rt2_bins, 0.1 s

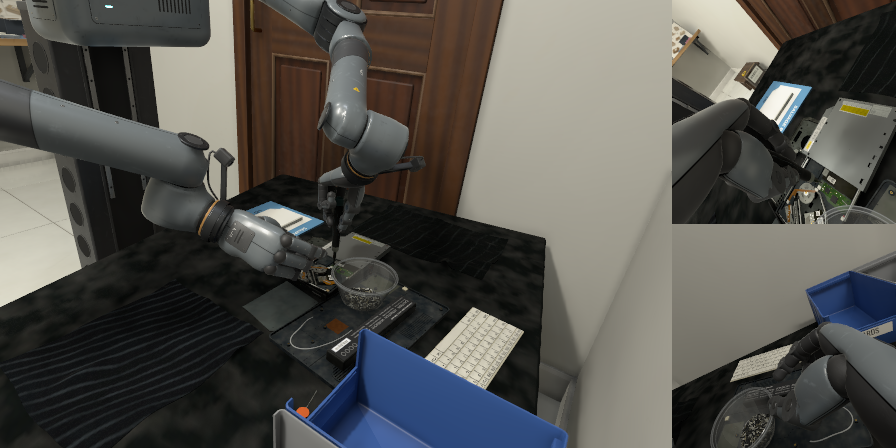R 542 -30 638, 30 81 -50, 94 -34 1, 8, tips 16 29 123, 25 64 125, 6 44 75, -13 40 67. L 486 127 617, -6 -4 -100, 90 -43 -3, 8, tips 17 -34 123, 24 -58 124, 6 -59 124, -14 -43 56. Base. Camera 883 -468 960, -50 74 -44, 81 59 7

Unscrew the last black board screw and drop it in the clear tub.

0 128 128 128 128 128 128 234 128 128 128 128 128 128 128 128 128 128 128 128 128 128 128 128 128 171 255 128 128 128 128 128 128 128 128 128 128 128 128 128 128 128
